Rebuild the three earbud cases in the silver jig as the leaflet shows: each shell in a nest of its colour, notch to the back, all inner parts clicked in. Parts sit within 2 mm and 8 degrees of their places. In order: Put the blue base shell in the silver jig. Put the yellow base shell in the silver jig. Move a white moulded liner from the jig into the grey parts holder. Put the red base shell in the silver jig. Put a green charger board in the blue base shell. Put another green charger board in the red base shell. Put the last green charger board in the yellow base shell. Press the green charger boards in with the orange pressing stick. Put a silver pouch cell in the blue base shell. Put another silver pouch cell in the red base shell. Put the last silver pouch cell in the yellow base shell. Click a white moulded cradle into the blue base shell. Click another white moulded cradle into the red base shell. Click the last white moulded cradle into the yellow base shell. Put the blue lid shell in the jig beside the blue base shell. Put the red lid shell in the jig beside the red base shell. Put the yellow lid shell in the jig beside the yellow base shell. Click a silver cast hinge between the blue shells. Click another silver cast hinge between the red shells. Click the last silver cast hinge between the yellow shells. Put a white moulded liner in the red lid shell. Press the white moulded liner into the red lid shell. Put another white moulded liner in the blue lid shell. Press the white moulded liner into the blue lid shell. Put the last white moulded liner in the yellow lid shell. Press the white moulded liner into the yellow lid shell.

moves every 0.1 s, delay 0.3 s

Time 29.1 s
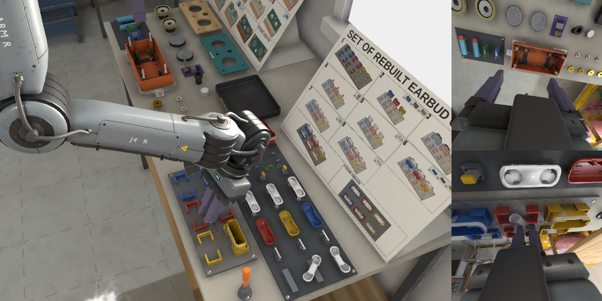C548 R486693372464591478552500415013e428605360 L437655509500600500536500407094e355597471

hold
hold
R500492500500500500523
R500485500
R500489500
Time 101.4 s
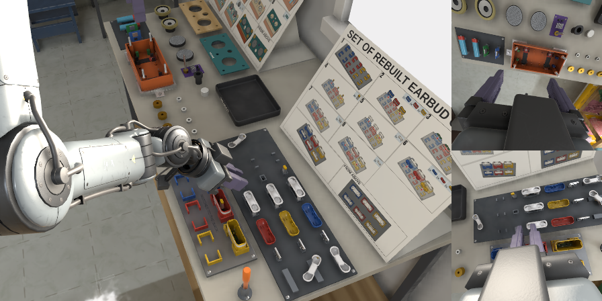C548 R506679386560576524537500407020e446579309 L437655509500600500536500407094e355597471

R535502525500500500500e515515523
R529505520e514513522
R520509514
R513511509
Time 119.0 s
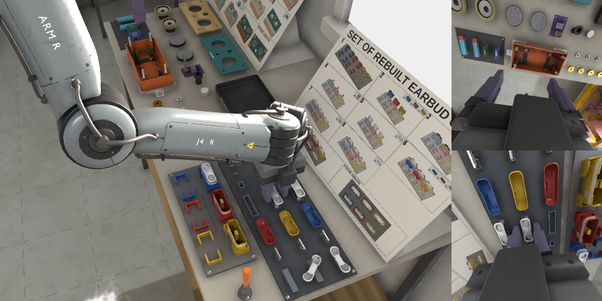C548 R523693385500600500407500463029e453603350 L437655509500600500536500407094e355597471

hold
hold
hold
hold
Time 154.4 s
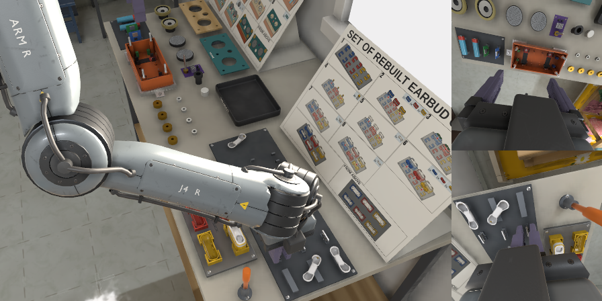C548 R523693349500600500407500464014e450598335 L437655509500600500536500407094e355597471

hold
R500500500500500500486
hold
hold
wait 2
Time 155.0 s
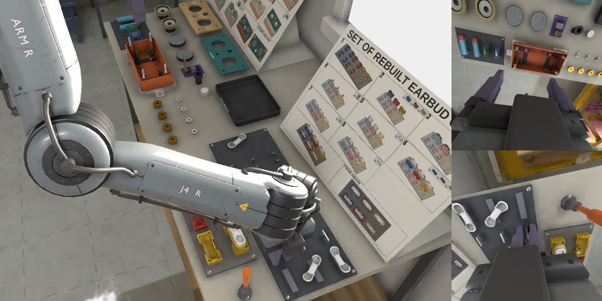C548 R523695349500600500407500464014e450598336 L437655509500600500536500407094e355597471

hold
R498488502e496499496
R494476506
R481475516
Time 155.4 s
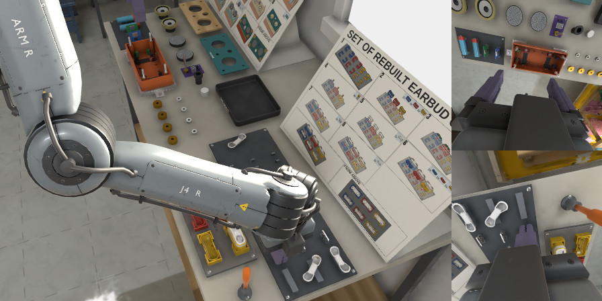C548 R523695349500600500407500464002e450598336 L437655509500600500536500407094e355597471

R470481527
R463490534
R461497536
R461500536
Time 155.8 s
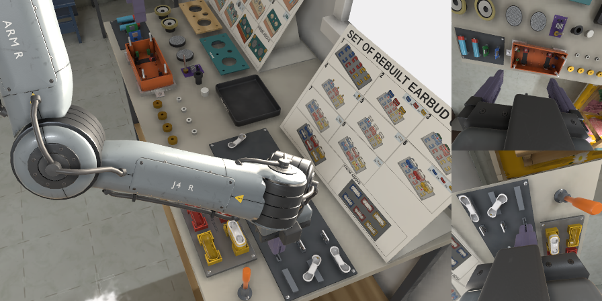C548 R519686352501600500407500464002e445598335 L437655509500600500536500407094e355597471

R461500536e470498500
R461500536e474495496
R462500534
R463501534
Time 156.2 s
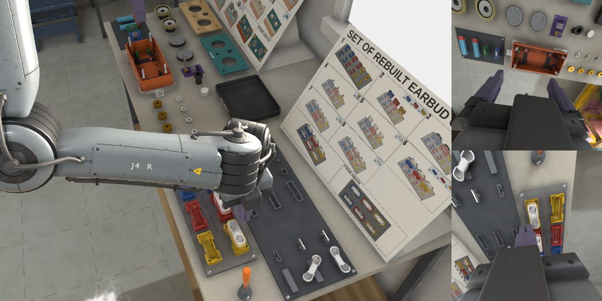C548 R502684367500600499407500464002e430600339 L437655509500600500536500407094e355597471

R465503532
R473505524
R482508517
R489512510
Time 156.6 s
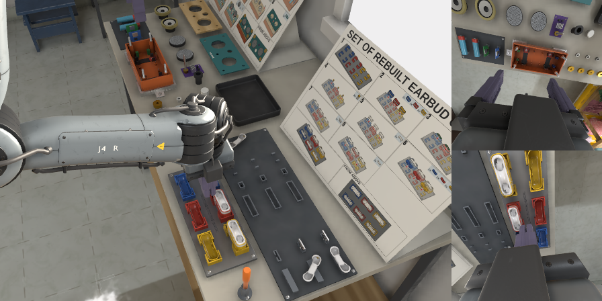C548 R485684383500600499407500464002e420598338 L437655509500600500536500407094e355597471

R494513505e511499492
R498509501e509499494
Re503500498
hold
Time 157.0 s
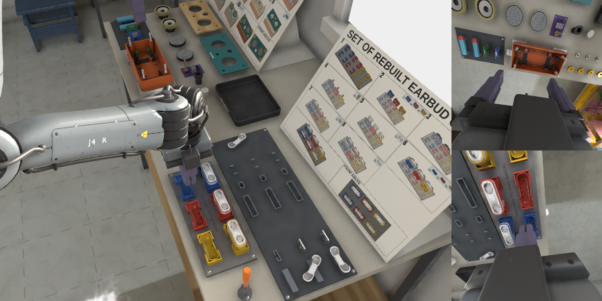C548 R476687391500600499407500464002e420596334 L437655509500600500536500407094e355597471

hold
hold
hold
hold
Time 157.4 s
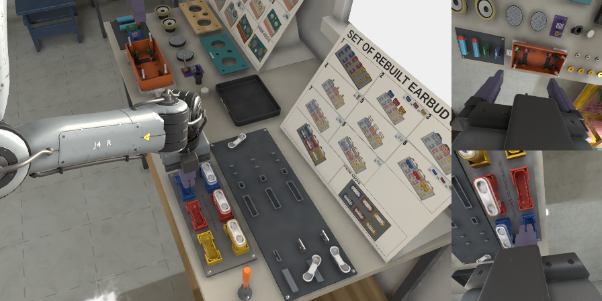C548 R475690391500600500407500464002e423596332 L437655509500600500536500407094e355597471

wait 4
R500501501
R501503501
R501503501
R500503500
hold
hold
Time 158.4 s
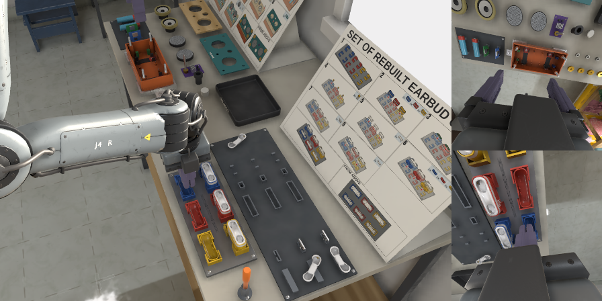C548 R476691392500600500407500464002e423596333 L437655509500600500536500407094e355597471

R499500500
R499501500
hold
R500501499
R500502500
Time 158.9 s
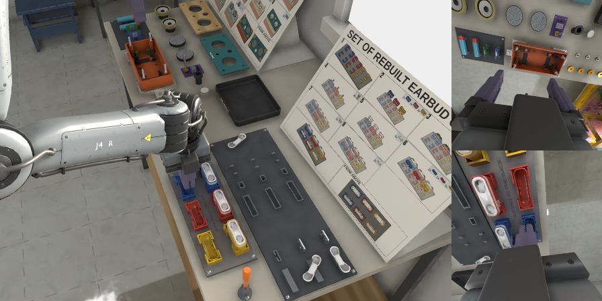C548 R476691392500600500407500464002e424596332 L437655509500600500536500407094e355597471

R500502500
hold
hold
R500501500
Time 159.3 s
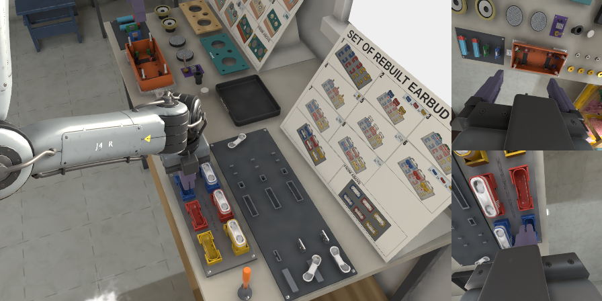C548 R475692392500600500407500464002e424596332 L437655509500600500536500407094e355597471

R500503500
R500504500
R499504500
R499504500
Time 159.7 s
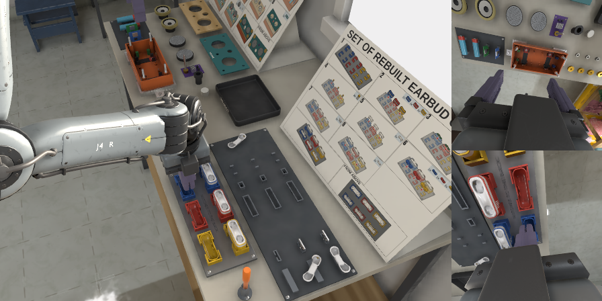C548 R475692392500600500407500464002e424596332 L437655509500600500536500407094e355597471

hold
hold
R499501500
R499499500500500500510
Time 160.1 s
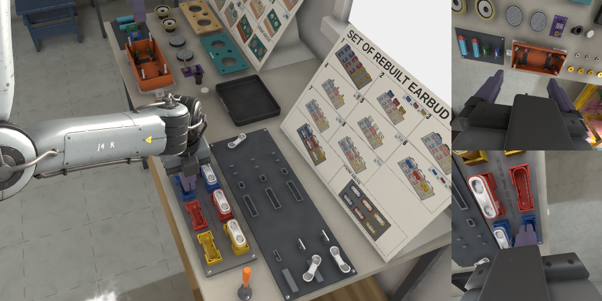C548 R476693392500600500407500464002e424597332 L437655509500600500536500407094e355597471

hold
hold
hold
hold
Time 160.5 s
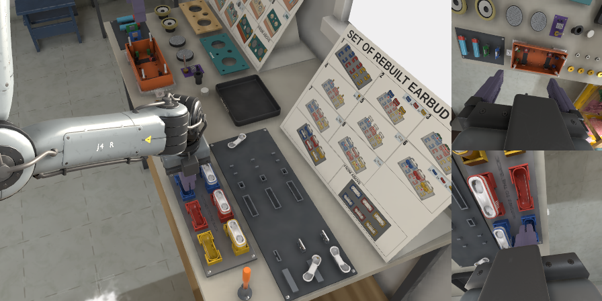C548 R476693392500600500407500464002e424597332 L437655509500600500536500407094e355597471

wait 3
R507488496
R516477491
R528480481
R539488474e504509518
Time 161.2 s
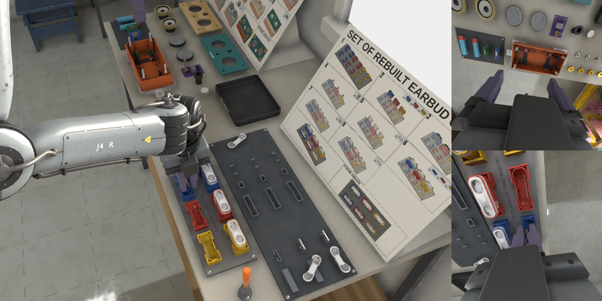C548 R475693392500600500407500464012e424597332 L437655509500600500536500407094e355597471

R545494471e517510517
R546498470e525509514
R546500470e531507509
R546500471e536504504
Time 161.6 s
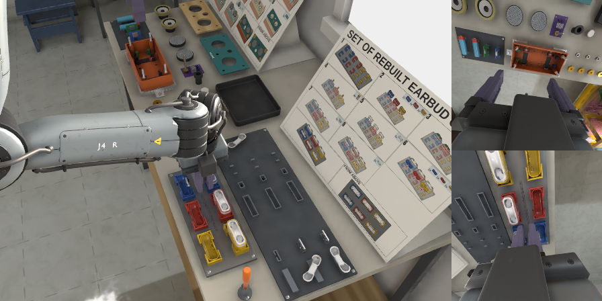C548 R487685384500600500407500464012e422599338 L437655509500600500536500407094e355597471

R546499470
R546499470
R545500471
R542501473
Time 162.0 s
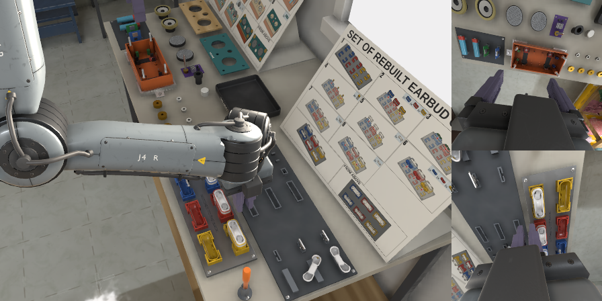C548 R508684371500600500407500464012e435602342 L437655509500600500536500407094e355597471

R534504478
R523508485
R513512491
R507514495
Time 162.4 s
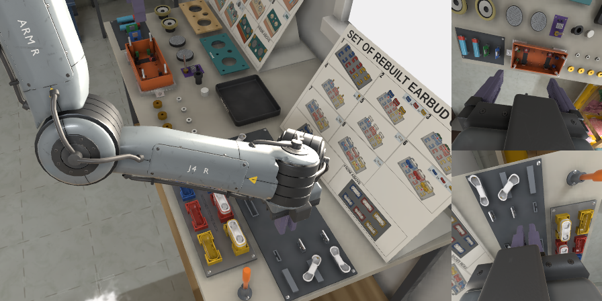C548 R528685359500600500407500464012e453600342 L437655509500600500536500407094e355597471

R503509497
hold
R500500501
hold
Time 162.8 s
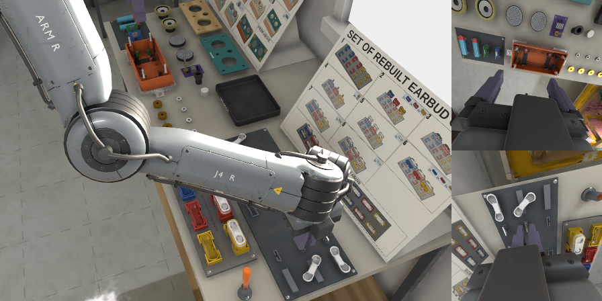C548 R535689354500600500407500464012e461597341 L437655509500600500536500407094e355597471

hold
hold
R500505500
R500510500
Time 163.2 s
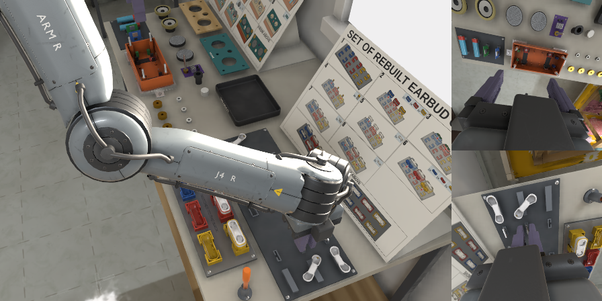C548 R535690354500600500407500464012e461597341 L437655509500600500536500407094e355597471

R500510500
R500508500
R500505500
hold
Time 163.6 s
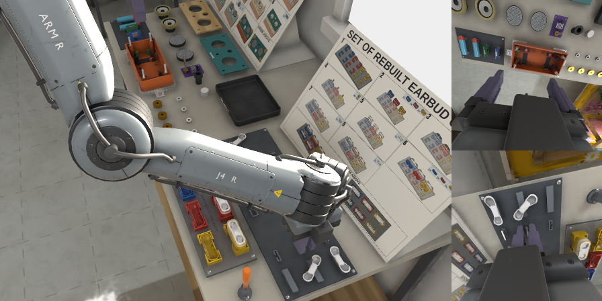C548 R535693354500600500407500464012e462597341 L437655509500600500536500407094e355597471

hold
R500500499500500500488
hold
R500500500
hold
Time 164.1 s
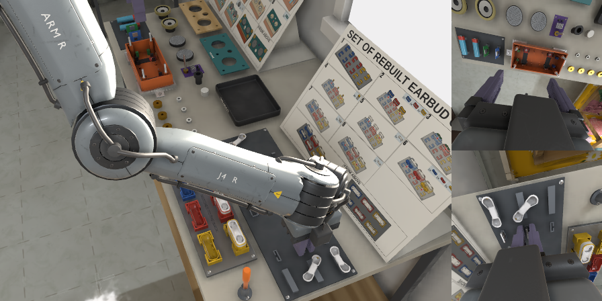C548 R535695354500600500407500464012e462597341 L437655509500600500536500407094e355597471

hold
hold
R496486502
R490474504e484503495
